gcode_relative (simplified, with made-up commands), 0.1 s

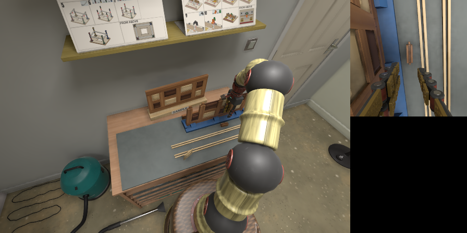R 511 -404 166, 0 0 -100, -99 10 0, 33. Camera 47 158 948, 57 -22 -79, -36 -93 0

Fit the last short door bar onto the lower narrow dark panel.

G91 G1 X-1.4 Y-3.0 Z-15.2 A0.0 B0.0 C-0.2 S33.2
